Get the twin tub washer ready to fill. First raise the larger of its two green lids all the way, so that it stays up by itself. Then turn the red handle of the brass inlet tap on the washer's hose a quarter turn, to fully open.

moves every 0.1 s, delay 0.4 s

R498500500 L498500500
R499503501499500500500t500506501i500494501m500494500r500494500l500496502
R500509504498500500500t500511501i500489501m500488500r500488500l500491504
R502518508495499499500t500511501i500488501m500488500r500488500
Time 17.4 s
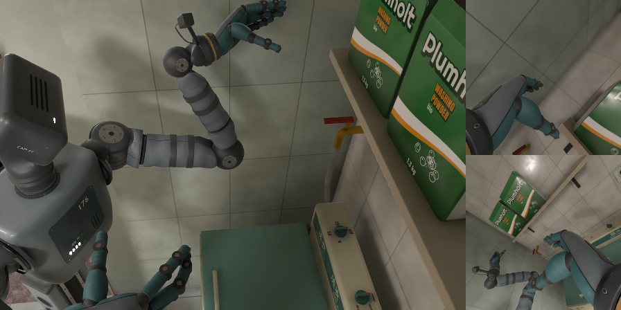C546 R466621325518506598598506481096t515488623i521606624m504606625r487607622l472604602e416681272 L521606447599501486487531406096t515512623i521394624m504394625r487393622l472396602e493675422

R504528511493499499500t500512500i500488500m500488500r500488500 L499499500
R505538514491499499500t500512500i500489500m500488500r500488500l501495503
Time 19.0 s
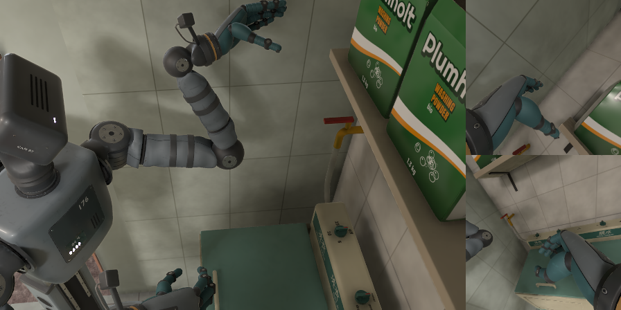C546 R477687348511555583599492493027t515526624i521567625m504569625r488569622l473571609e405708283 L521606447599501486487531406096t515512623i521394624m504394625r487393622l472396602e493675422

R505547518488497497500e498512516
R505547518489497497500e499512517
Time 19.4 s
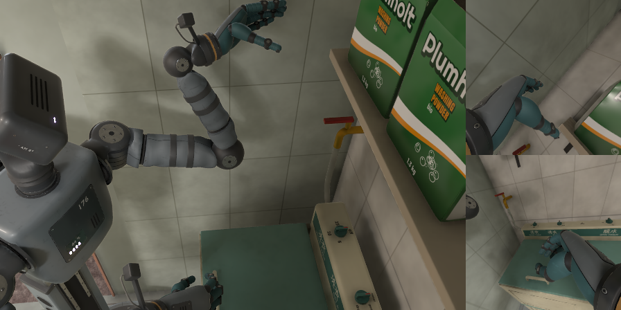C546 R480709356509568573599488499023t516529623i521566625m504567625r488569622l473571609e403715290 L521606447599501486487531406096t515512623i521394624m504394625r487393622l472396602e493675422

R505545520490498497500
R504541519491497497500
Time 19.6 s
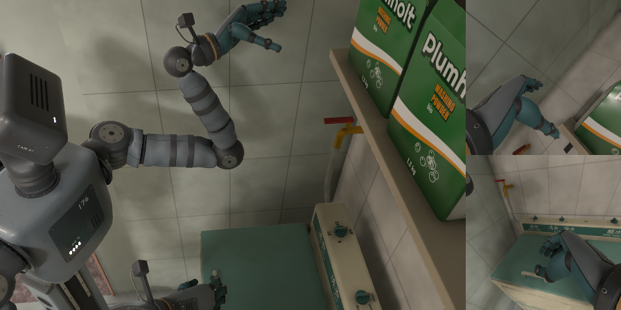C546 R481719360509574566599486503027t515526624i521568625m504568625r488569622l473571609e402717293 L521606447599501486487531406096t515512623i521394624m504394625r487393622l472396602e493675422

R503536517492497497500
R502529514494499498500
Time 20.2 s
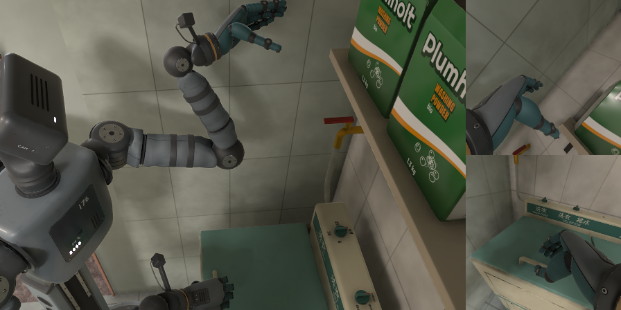C546 R485748372510586549598482513028t515525624i521569625m504569625r488569622l473571609e403724305 L521606447599501486487531406096t515512623i521394624m504394625r487393622l472396602e493675422

Re501500501
R499500500
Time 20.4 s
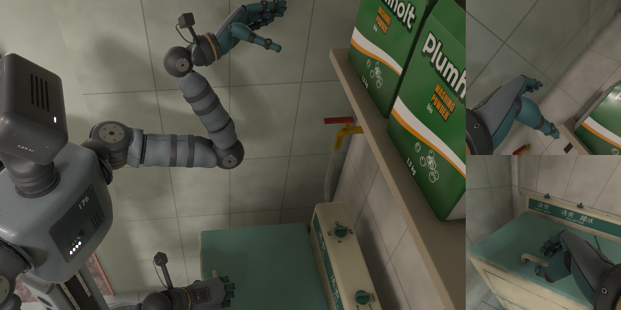C546 R486753374510588547597482513028t515525624i521569625m504569625r488569622l473571609e403725309 L521606447599501486487531406096t515512623i521394624m504394625r487393622l472396602e493675422

hold
hold
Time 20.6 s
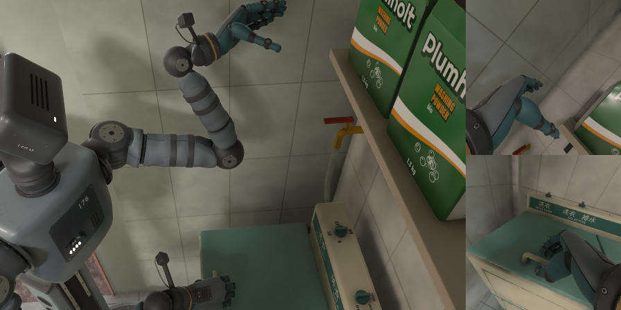C546 R486755375510588547597481513028t515525624i521569625m504569625r488569622l473571609e403725310 L521606447599501486487531406096t515512623i521394624m504394625r487393622l472396602e493675421

hold
hold
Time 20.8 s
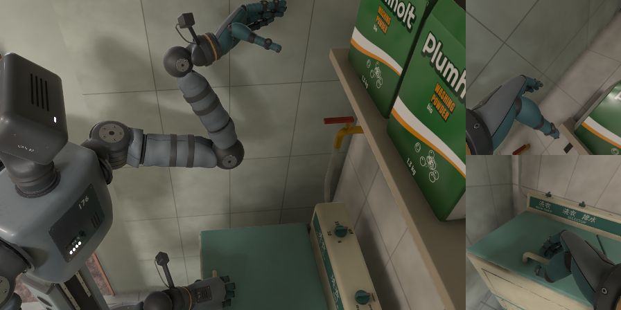C546 R486755375510588547597481513028t515525624i521569625m504569625r488569622l473571609e402725310 L521606447599501486487531406096t515512623i521394624m504394625r487393622l472396602e493675421

R498498499
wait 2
Rr500499500 Lr500501500
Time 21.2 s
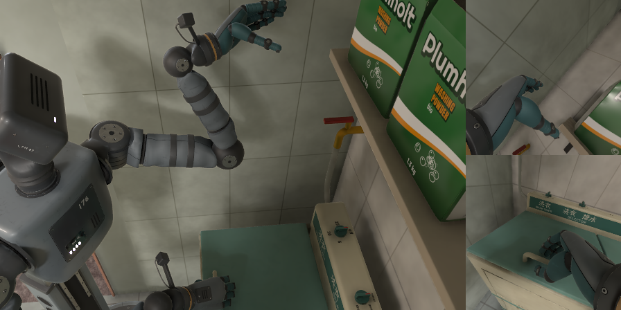C546 R486755375510588547597481513028t515525624i521569625m504569625r488569622l473571609e402725311 L521606447599501486487531406096t515512623i521394624m504394625r487393622l472396602e493675421

R499502500t500504500i500495500m500496500r500495500l500495500 Lt500496501i500505501m500505500r500505500l500503502
R500504501500499500500r500495500 L498500499
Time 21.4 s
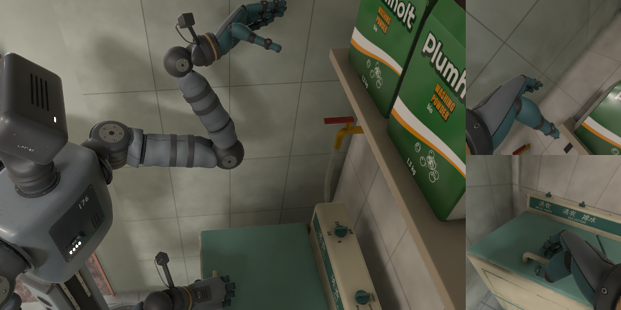C546 R486755375511588547597481513028t515525624i521569625m504569625r488569622l473571609e402725310 L521606447599501486487531406096t515512623i521394624m504394625r487393622l472396602e493675421

R500504502i500495500m500496500r500495500l500495500 L499503499502501500500t500496501i500505501m500505500r500505500l500503502
R500504501t500503500i500495500m500495500r500495500l500495500 L501508497504503500500t500493500i500506500m500505500r500505500l500504502
R499503501t500503500i500495500r500495500l500495500 L505515495506506501500t500494500m500505500r500505500
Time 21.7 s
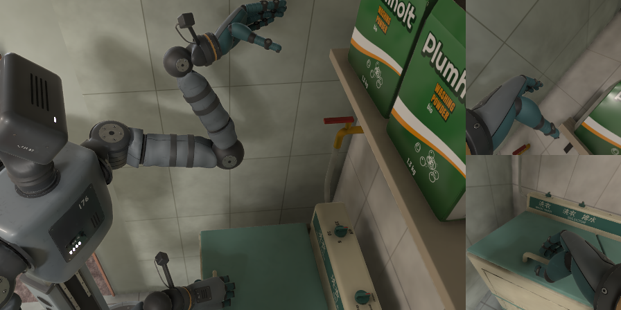C546 R486755375511588547597481513028t515525624i521568625m504568625r488569622l473571609e402725310 L521606447599501486487531406096t515512623i521394624m504394625r487394622l472396602e493675421

Rt500503500i500495500m500495500r500494500l500495500 L508522493509509501500t500495500i500504500m500505500r500505500l500503502
R499500500t500503500i500494500m500495500r500494500l500495500 L508528491511511501500t500495500i500505500m500505500r500505500
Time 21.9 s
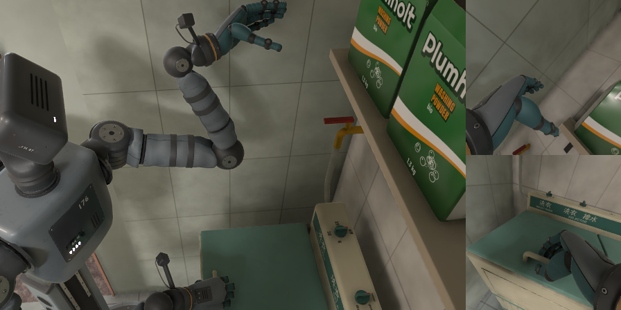C546 R486756375510588547597481514021t515528624i521564625m504565625r488565622l472567609e403725310 L521606447599501486487531406095t515508624i521399625m504398625r488398622l472398604e493675421

Rt500503500i500495500m500495500r500494500l500495500 L507532490513511502500t500494500i500505500m500505500r500505500l500502501
R499496500t500504500i500494499m500495500r500494500l500495500 L505534489514511502500m500505500r500505500l500505502
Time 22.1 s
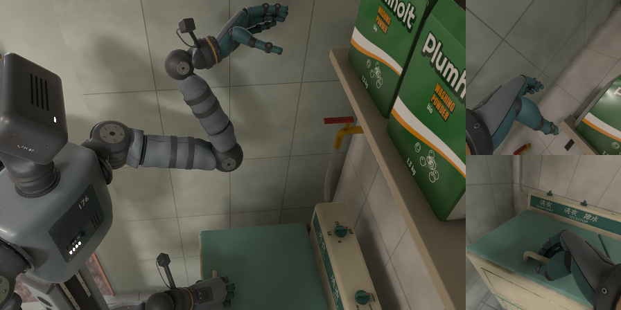C546 R487757376510588547597481514017t515530624i521562626m504563625r488562622l472564609e403725311 L522609446599502483484535408088t515505624i521403626m504401625r488401622l472401605e493678421

R499490500t500504500i500499499m500495500r500495500l500495500 L503534489513512502500t500495500i500505500m500505500r500505500l500505502
R501482500500501500500t500504500m500495500l500496500 L500533488513512502500t500495500i500505500m500505500r500505500
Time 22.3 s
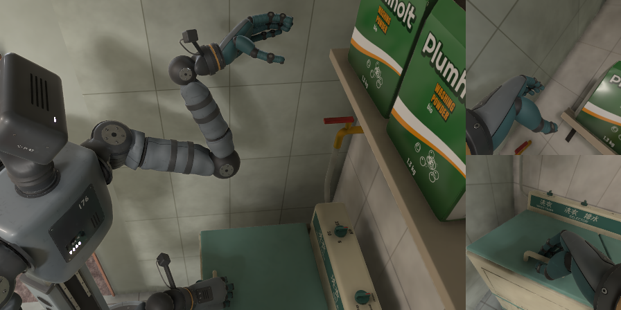C546 R486757376510588547597481514013t515531624i521559626m504560625r488558622l472561609e403725311 L524615444597504476476541412083t515502624i521405625m504404625r488404622l472402606e491684421

R504473500t501505499i500495499m500499500r500497500l500496500 L497533488514512502500t500495500i500505500m500505500r500505500l501504501
R508464500t502518494i499490497m500497497r501496498e522492494 L495533489514512502500t500495500i500505500m500505500r500505500l500507501
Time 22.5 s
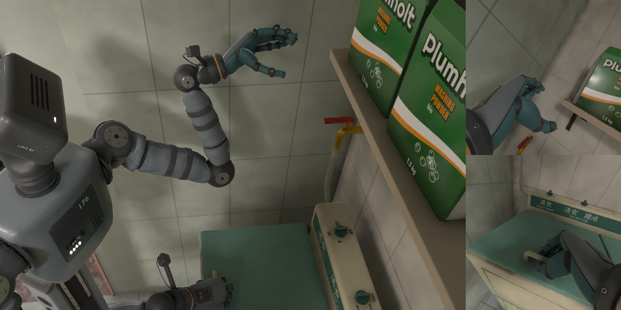C546 R487757376510588547597481514008t515533624i521557626m504557625r488555622l472558609e403725311 L526623442594509468468550419075t515498624i521409625m504407625r488407622l472404607e488692421

R510462500500500501500t502519493i499488496m500496497l501500500e531486488 L494533489514512502500t500495500i500505500m500505500r500505500
R513460501500501502500t501516494i499490496e538478484 L492533488514512503500t500495500i500505500m500505500r500505500l500505500
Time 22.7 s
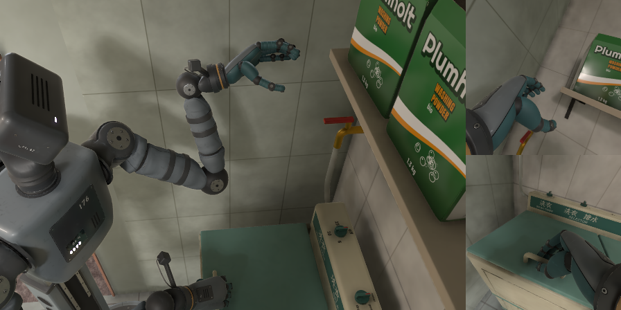C546 R487755376510588547597482514008t515532625i521557626m504555626r487552622l472555609e403725311 L527631439591514461460557428070t515496624i521411625m504410625r488410622l472408608e484699421

R512467501t500498502i500499501m500499502r499502501e533478488 L492526490511510502500t500495500i500505500m500505500r500505500l500505500
R505484500t500498503 L495511495t500496500i500505500m500505500r500505500l500505500
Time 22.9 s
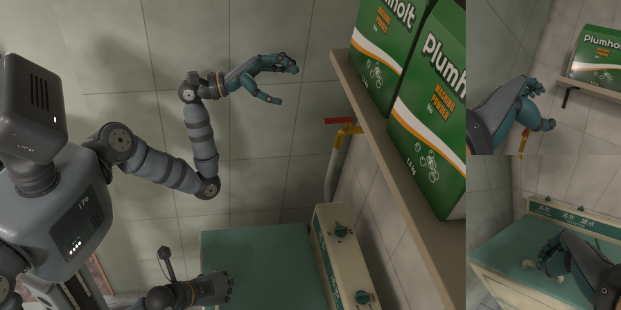C546 R488748376510588547597481513001t515537624i521554625m504553625r487550622l472553609e405725311 L526638437587520455454564438064t515492624i521414625m504413625r488413621l473410609e479706421

Rt500499502 L497501498t500496500i500505500m500505500r500505500l500505500
Rt501503499i500496498m500499499r500501500 Lt500496500i500505500m500505500r500505500l500505500
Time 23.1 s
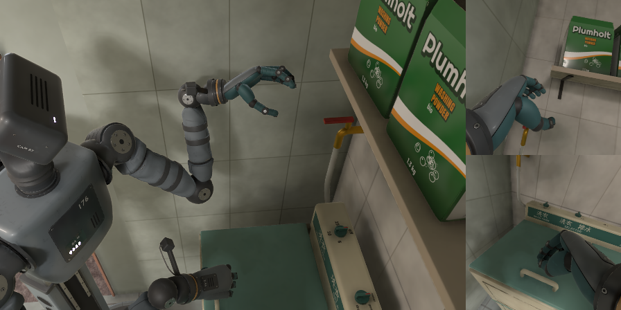C546 R491740376510588547598482513000t515543622i521552625m504551623r488548621l472552609e412722308 L525646434582526450447569450058t515490624i521418625m504416625r488416621l472415609e474711422

Rt502514495i499491497m500496498 Lt500496500i500505500m500505500r500505500l500505500
Rt503522491i499487495m501494497 Lt500496500i500505500m500505500r500505500l500505500
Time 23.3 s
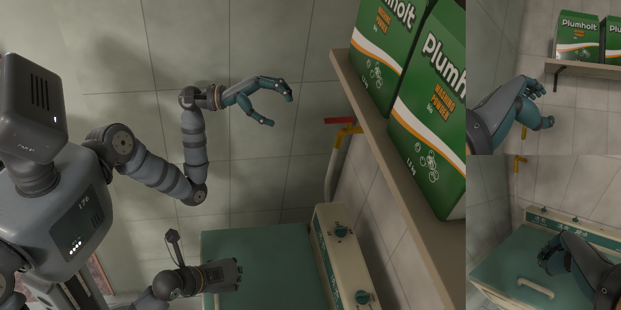C546 R494733377509588547598483512000t515542623i521552626m504551625r488549621l473553609e419717305 L524651432579531447444571458052t515487624i521421625m504419625r488419622l472418609e470715423

Rt502513495i499492497m500497499 Lt500496500i500505500m500505500r500505500l500505500
Rt501502499i500496498m501500500 Lt500496500i500505500m500505500r500505500l500505500
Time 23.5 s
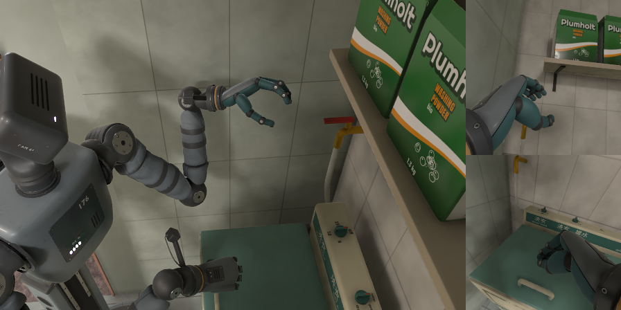C546 R494733377509588547598483512000t515541625i521552626m504551626r487550622l473553609e420716305 L523651432579531446444571458047t515485624i521424625m504422625r488422622l472421609e469715423

Rt501500500i500498499m499500500 Lt500496500i500505500m500505500r500505500l500505500
Rt500501499i500497499 Lt500496500i500505500m500505500r500505500l500505500
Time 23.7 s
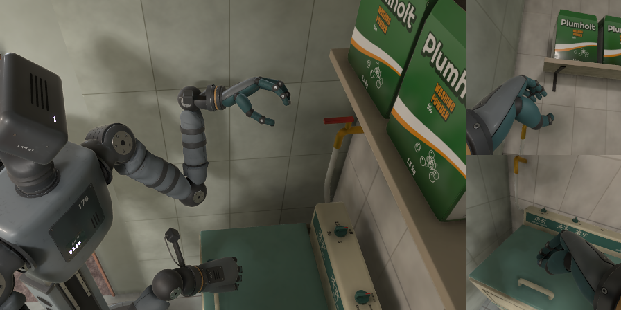C546 R494733377509588547598483512000t515543624i521551626m504549625r487551622l473553609e420716305 L523651432579531446444571458041t515482624i521427625m504425625r488425622l472424609e469715423

Rt500502499m500499500 Lt500496500i500505500m500505500r500505500l500505500
Lt500496500i500505500m500505500r500505500l500505500
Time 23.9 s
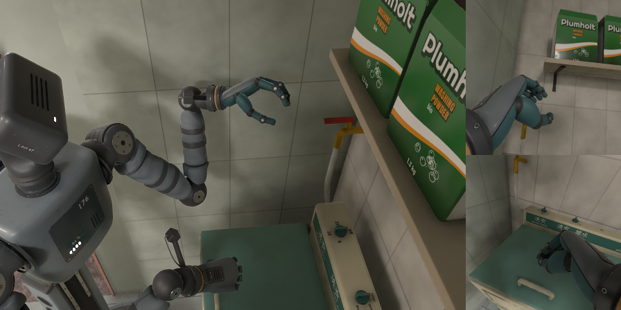C546 R494733377509588547598483512000t515544623i521552626m504549625r487551622l473553609e420716305 L523651432579531446444571458036t515480624i521430625m504428625r488428622l472427609e469715423

Lt500496500i500505500m500505500r500505500l500505500
Lt500495500i500506500m500505500r500505500l500505500
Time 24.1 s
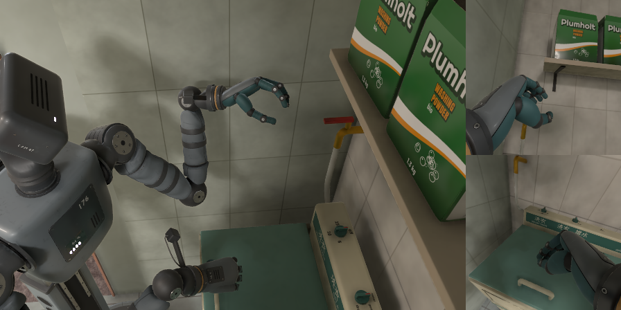C546 R494733377509588547598483512000t515542624i521552626m504550625r487551622l473553609e420716305 L523651432579531446444571458031t515478624i521433625m504432625r488432622l472431609e469715423

Lt499495500i500506500m500505500r500505500l500505500
Lt499495500i500506500m500505500r500505500l500505500
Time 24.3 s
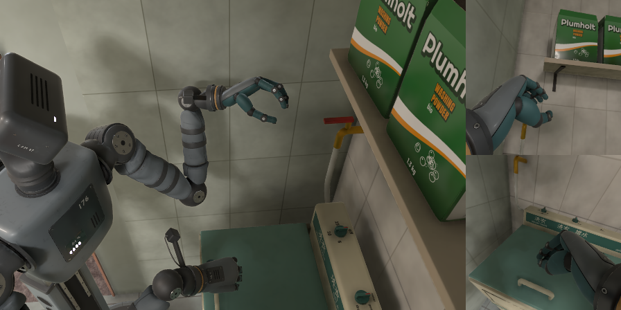C546 R494733377509588547598483512000t514542624i521551626m504550625r487551622l473553609e420717305 L523651432579531446444571458025t515475624i521436626m504435625r488435622l472434609e469715423

Lt500495500i500506500m500505500r500505500l500506500
Lt500495500i500506500m500505500r500505500l500506500
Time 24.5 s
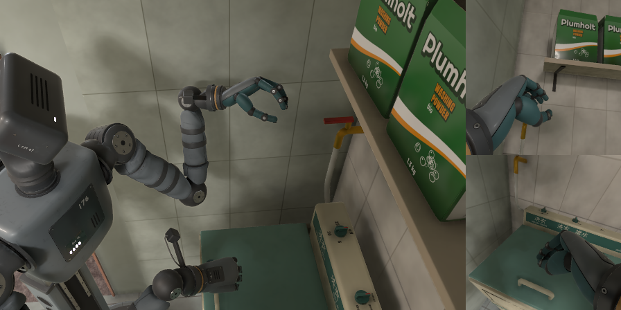C546 R494733377509588547598483512000t514542624i521551626m504549625r487551622l473553609e420717305 L523651432579531446444571458020t516473624i521439626m504438625r488438622l472437609e469715423

Lt500495500m500505500r500505500
Lt500495500m500505500r500505500l501503500
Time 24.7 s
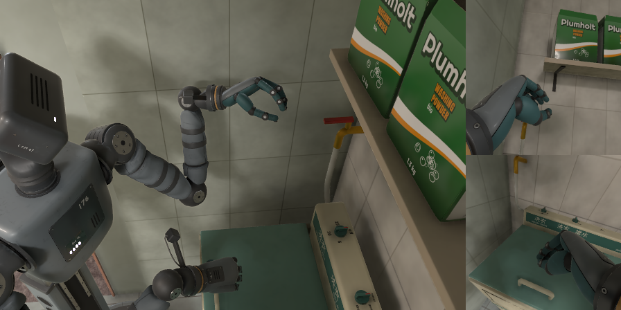C546 R494733377509588547598483512000t514542624i521551626m504549625r487551622l473553609e420717305 L523651432579531446444571458013t515470624i521443626m504441625r488441622l472440609e469715423

R497501499t501501500i500499500m500501500r500502500l499501500 Lt500495500r500503500
R495506497499500501500t500494500i500508501m500507500r500508501l499506500 Lt500495500
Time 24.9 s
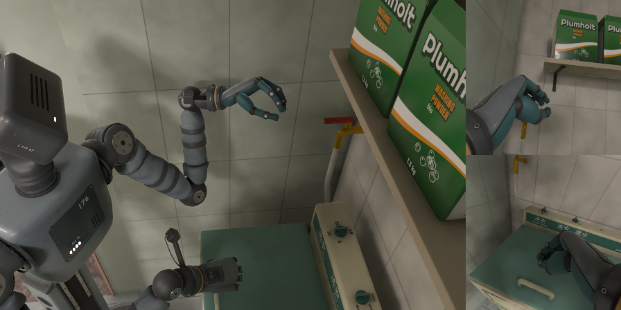C546 R494733377509588547598483512000t514542624i521551626m504549625r487551622l473553609e420717305 L523651432579531446444571458007t515467624i521446626m504444625r488444622l472443609e469715423

R492512495497500503500t500487500i500513500m500511500r500513501l499512500 Lt500495500
R490519494496500504500t500485500i500514500m500515500r500511500l500511500 Lt501492497i500504498m500502499
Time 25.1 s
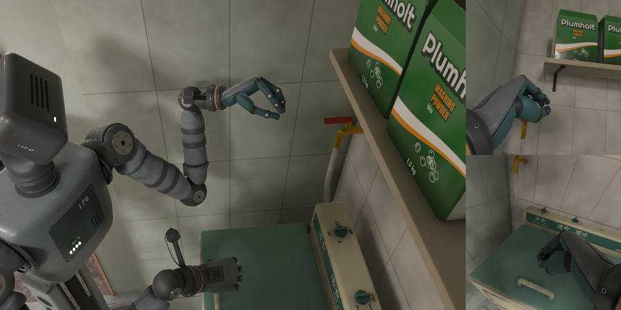C546 R494733377509588547598483512000t514542624i521551626m504549625r487551622l473553609e420717305 L523651432579531446444571458002t515464624i521449626m504447626r488447622l472446609e469715423

R490523494496499504500i500511498r500507499l500508500 Lt501486495i499508497m500504498
R490525496496499504500t500495501m500508500r500506499l501507500 Lt502485494i499509496
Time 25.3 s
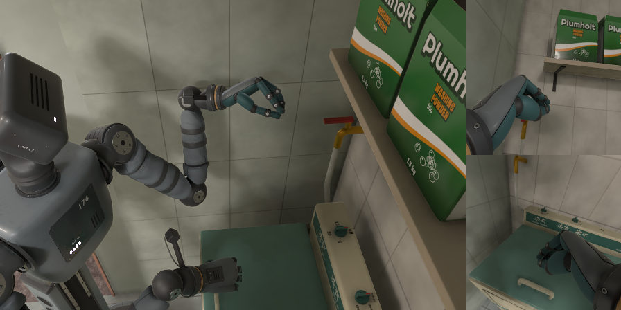C546 R493734376509588547598483512000t515541624i522552626m504550625r487552621l472554609e420717305 L523651432579531446444571458000t515462625i521449626m504449626r488449622l473447609e469715423

R491525499496500504500 Lt501491497i499507498m500502499
R493525502496500504500 Lt501498499i500503499m500500499
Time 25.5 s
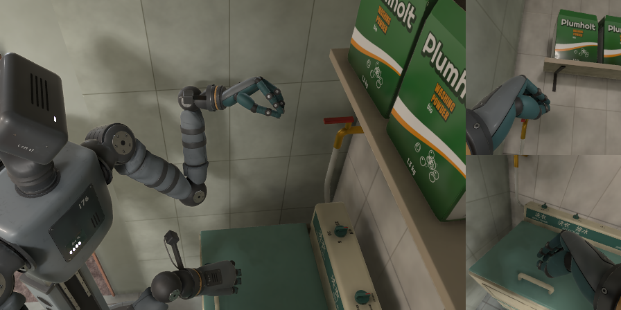C546 R491737375507589544598486513009t515534624i521559627m504557625r487560622l472561609e419717304 L523651432579531446444571458000t515460625i521449626m504449626r488449622l473447609e469715423

R495524504496499504500 Lt501499499m500500499
R496522505497499504500 Lm500501500
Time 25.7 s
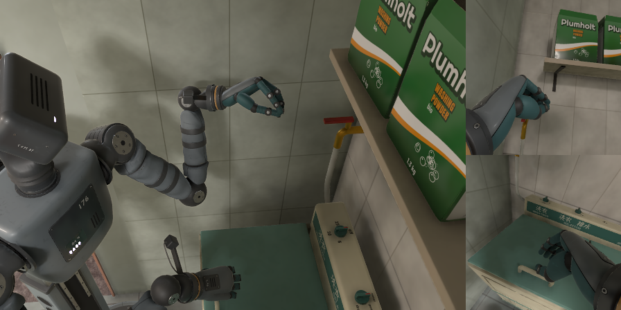C546 R489743374503591542599490514023t515527624i521566626m504565625r487564621l472566609e417717303 L523651432579531446444571458000t515458624i521449626m504451625r488449622l473447609e469715423

R497516504497500503500e501504510 Lm500501500
R498511503 Li500502499
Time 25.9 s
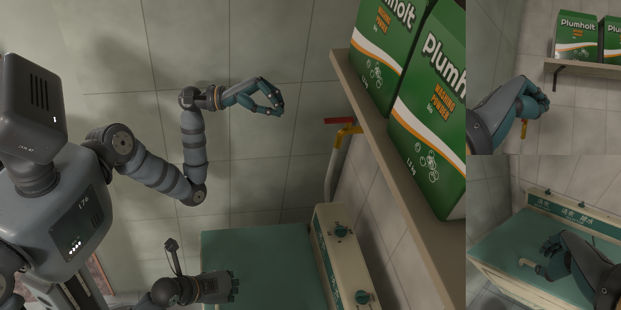C546 R488749374500592539599494514026t515526625i521567625m504567625r487567621l473569609e416718304 L523651432579531446444571458000t515457624i521449626m504451625r488449622l473447609e469715423

R498506502499500501500
hold
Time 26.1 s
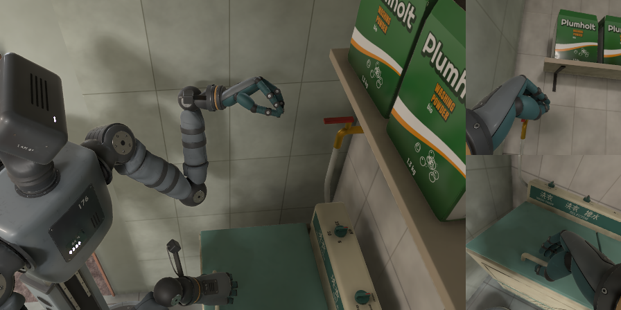C546 R487754375497593536599497515026t515526625i521567625m504568625r487568621l473570609e416719305 L523651432579531446444571458000t515459624i521449626m504450624r488449622l473447609e469715423

hold
hold
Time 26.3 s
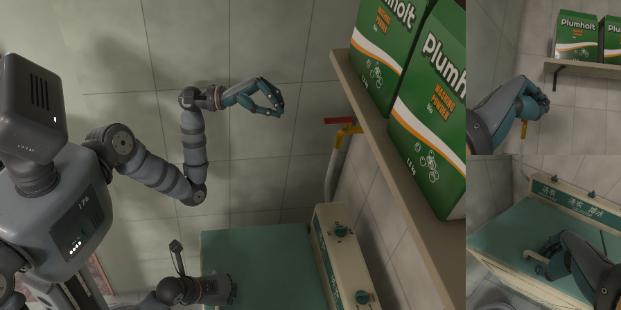C546 R486757376495594534599500515026t515526625i521568625m504568625r487568621l473570609e417719307 L523651432579531446444571458000t515459624i521449626m504451625r488449622l473447609e469715423

Rt500507500i500495500m500495500r500496500l500495500
R498498499
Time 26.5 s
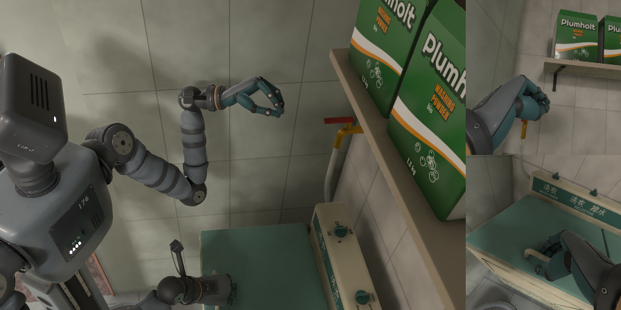C546 R486759376494594534599501515026t515526625i521568625m504568625r487568621l473570609e416720308 L523651432579531446444571458000t515459624i521449626m504451625r488449622l473447609e469715423

Rt500507500i500495500m500495500r500496500l500495500
Rt500506500i500495500m500495500r500496500l500495500 Li500503499
Rt500506500i500495500m500495500r500496500l500494500
Rt500506500i500495500m500495500r500496500l500494500
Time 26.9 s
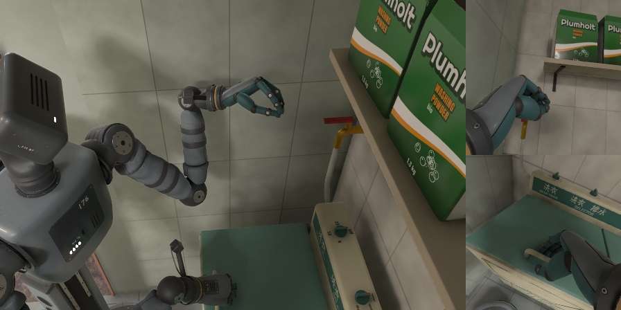C546 R486759376494594534599501515024t515527625i521567625m504567625r487567621l473569609e417720308 L523651432579531446444571458000t515459624i521449626m504451625r488449622l473447609e469715423

Rt500506500i500495500m500495500r500496500l500494500 Lt501496499
Rt500506499i500495500m500495500r500496500l500494500 Li499503499
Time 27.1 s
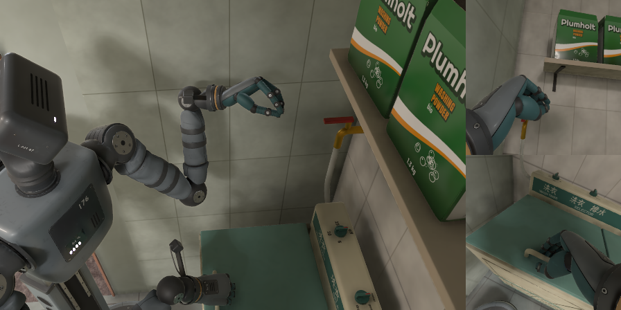C546 R486758376494594534599500515015t515533625i521563625m504563625r487564621l473565609e417720308 L523651432579531446444571458000t515459624i521449626m504451625r488449622l473447609e469715423

Rt500503499i500494500m500495500r500496500l500495500
Rt500502499i500499499m500495500r500495500
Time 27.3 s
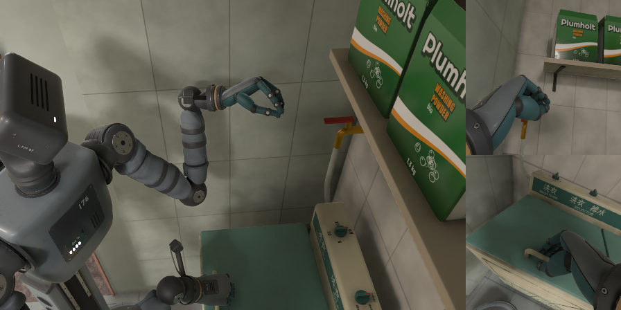C546 R486758376494594534599500515011t515535625i521561626m504561625r487562621l473563609e417720308 L523651432579531446444571458000t515459624i521449626m504451625r488449622l473447609e469715423

Rt501512496i499493497m500499499r500493500l500497500
Rt503523490i498487494m500497497
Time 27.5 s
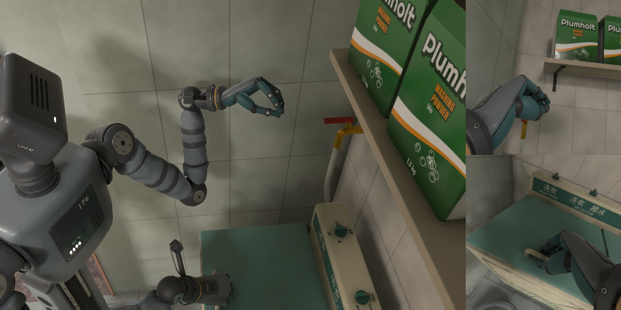C546 R486758376494594534599500515003t515539625i521557626m504557625r487559621l472558610e417720308 L523651432579531446444571458000t515459624i522449626m504451625r488449622l473447609e469715423

R499496499t504530485i498483493m500496496
R500492499500500499500t504528486i499483493l501498499 Lt500497499i500503499
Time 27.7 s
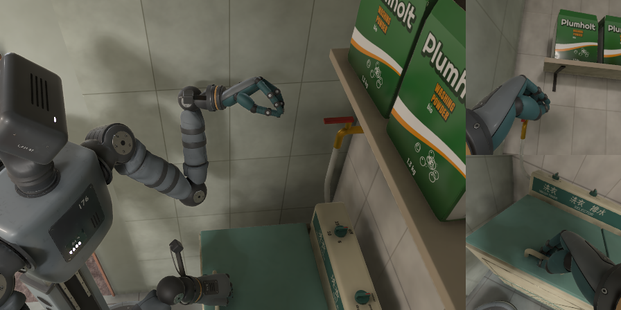C546 R486758376494594534599500515000t515540625i522557627m504554625r487557621l472555610e417720308 L523651432579531446444571458000t515459624i521449626m504451625r488449622l473447609e469715423

R501489499t503526487
R502484499e508493495
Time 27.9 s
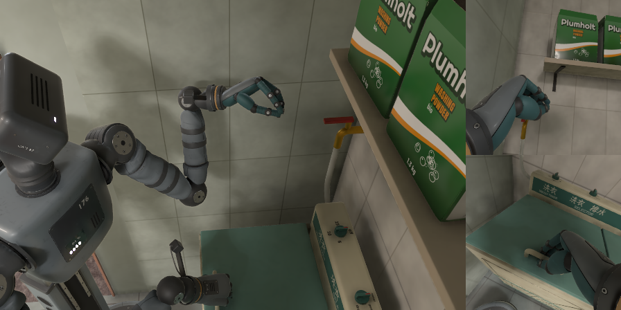C546 R486758376494594534599501515000t515541625i522556626m504552625r487553622l472553610e416720308 L523651432579531446444571458000t515459624i521449626m504451625r488449622l473447609e469715423

R503479500501500498500i498482492l501497499e513489492 L497499499
R503480500t503524488l500499500e513490494
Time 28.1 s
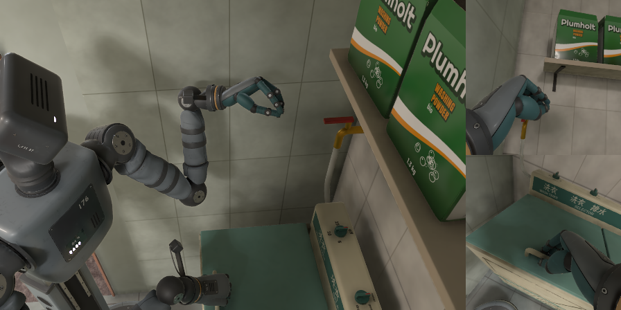C546 R485758376494594534599501515000t515544623i520556625m504551623r487550621l472553610e416720308 L523651432579531446444571458000t515459624i521449626m504451625r488449622l473447609e469715423

R505478500500500499500
R507471501e516488496
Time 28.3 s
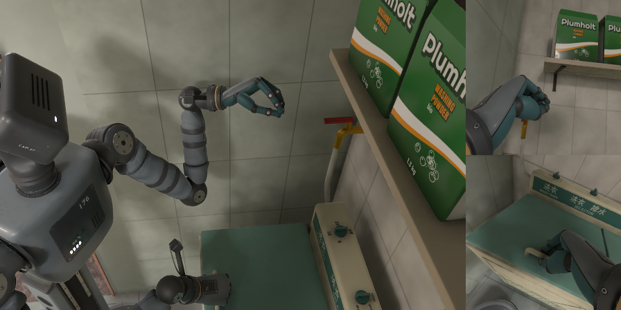C546 R485758376494594533599501515000t515544623i522556626m504550623r487550621l472553610e417720308 L524651432579531446444571458000t515459624i521449626m504451625r488449622l473447609e469715423

R510466502501500498500e523481494 L499501499502502500500
R513462502501500498500t501523489l501499499e524479496 L500503499504503501500
